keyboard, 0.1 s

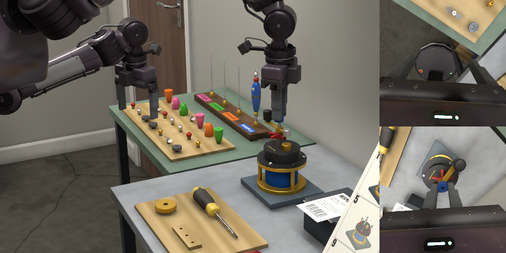R 185 500 1350, 0 100 0, 46 0 89, 21. L -158 561 1577, 0 100 0, 75 0 -67, 110. Base. Camera 693, -1 36 93, 100 4 0

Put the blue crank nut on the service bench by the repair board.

R> a4 r7 s4 e2 x21
